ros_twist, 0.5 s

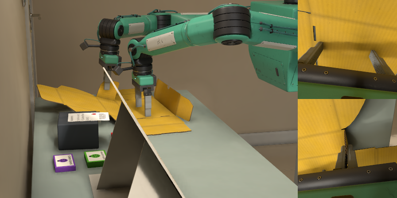R 725 -111 61, 10 0 -100, 3 -100 0, 3. L 627 45 15, -2 0 -100, 2 -100 0, 109. Base. Camera 1026 1623 495, -25 -93 -26, -97 26 0

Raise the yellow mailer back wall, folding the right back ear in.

right_twist: {linear: {x: -0.085, y: -0.003, z: 0.007}, angular: {x: 0.02, y: -0.68, z: 0.01}}
right_gripper: {position: 0.003}
left_twist: {linear: {x: 0.000, y: 0.000, z: 0.000}, angular: {x: 0.00, y: 0.00, z: 0.00}}
left_gripper: {position: 0.110}
cmd_vel: {linear: {x: 0.000, y: 0.000}, angular: {z: 0.000}}
